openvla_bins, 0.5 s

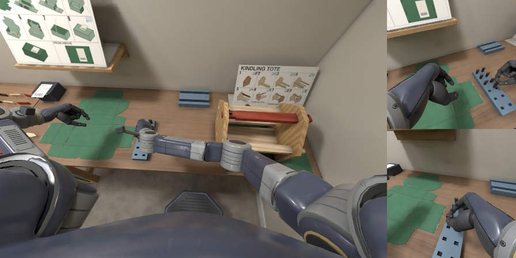R -288 20 702, -60 37 71, 5 -87 50, 0, tips 15 38 124, 16 57 125, 7 45 63, -10 43 56, -22 41 51. L -489 -36 633, 50 46 74, -6 87 -50, 9, tips 15 -30 125, 15 -63 126, 6 -44 75, -10 -40 66, -22 -39 60. Base. Head 4 60. Camera 1604, 0 -50 -87

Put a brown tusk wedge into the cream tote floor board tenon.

198 107 88 129 128 129 0 128 128 128 128 128 128 128 128 128 128 128 128 128 128 128 128 128 128 128 128 128 23 128 128 128 128 128 128 128 128 128 128 128 128 128 128 128 128 128 128 128 128
